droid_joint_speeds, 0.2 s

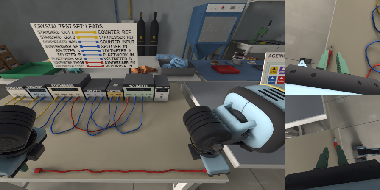R joints 140 37 -109 134 -84 99 3, 361 -220 68, 1 -41 -91, -100 -1 -1, 24. L joints 130 71 -98 139 81 -111 156, 358 372 73, 0 43 -90, 100 0 0, 24. Torso joints 328. Base. Head 0 37. Camera 227 -1 443, 80 0 -60, 0 -100 0

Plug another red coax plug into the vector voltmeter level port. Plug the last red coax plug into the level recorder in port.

[0.00, -0.02, 0.00, -0.01, 0.01, 0.00, 0.01, 0.78, 0.00, 0.02, 0.00, -0.01, -0.01, 0.01, -0.02, 0.78, 0.000, -0.004, -0.041, 0.00, 0.00, 0.00]
